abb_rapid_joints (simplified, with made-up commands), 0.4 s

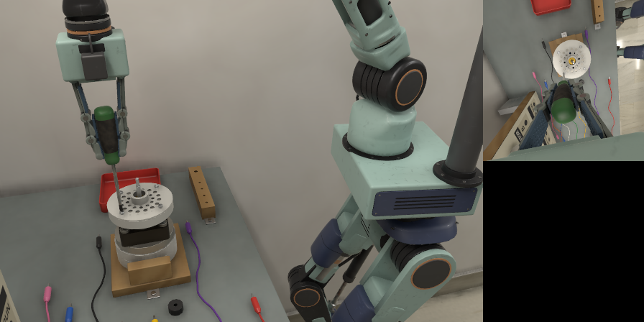R joints -26 30 -15 77 9 75 87, 559 152 298, 0 2 -100, -98 -22 0, 26. Torso joints 386. Base. Camera 385 810 642, -6 -86 -51, -100 7 0
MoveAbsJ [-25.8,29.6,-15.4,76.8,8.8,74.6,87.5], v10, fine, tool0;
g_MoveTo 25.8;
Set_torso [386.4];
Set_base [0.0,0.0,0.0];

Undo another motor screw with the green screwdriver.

MoveAbsJ [-33.0,30.6,-25.9,77.7,13.9,74.5,128.3], v150, fine, tool0;
g_MoveTo 0.0;
Set_base [0.1,-0.1,0.0];
